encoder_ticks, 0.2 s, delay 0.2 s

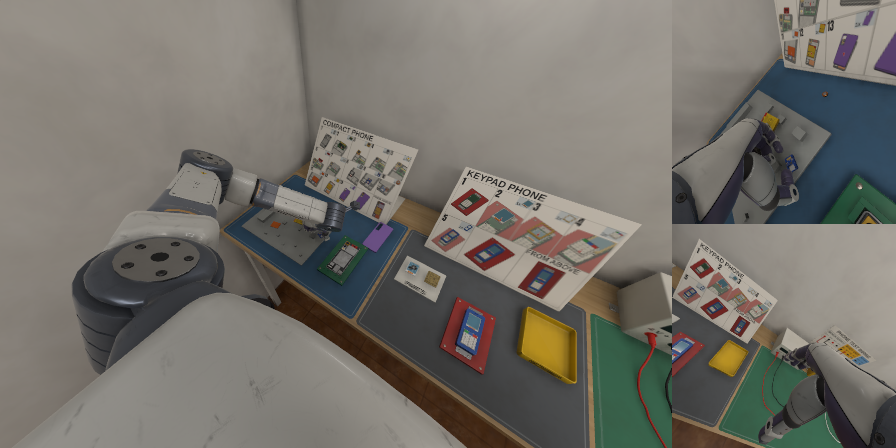R joints -8 77 44 125 -99 94 -155, 405 -425 1266, 0 0 -100, 100 0 0, 96, tips 15 -12 123, 21 106 124, 4 106 125, -13 107 122, -28 104 102. L joints 60 59 -99 99 36 -82 132, 476 414 873, 0 0 -100, -28 -96 0, 15, tips 17 -25 105, 17 -67 107, 6 -43 73, -10 -40 65, -21 -39 58. Torso joints 833. Head 39 50. Camera 110 48 1540, 50 40 -77, 62 -78 0
1957,2918,2551,3472,925,3119,288,96,15,-12,123,21,106,124,4,106,125,-13,107,122,-28,104,102,2735,2721,925,3175,2455,1113,3546,15,17,-25,105,17,-67,107,6,-43,73,-10,-40,65,-21,-39,58,833,2487,2617

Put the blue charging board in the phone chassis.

1956,2919,2550,3471,925,3118,288,96,15,-12,123,21,106,124,4,106,125,-13,107,122,-28,104,102,2731,2717,924,3168,2453,1117,3548,17,17,-24,107,17,-69,108,6,-43,74,-10,-40,67,-21,-39,60,833,2486,2617
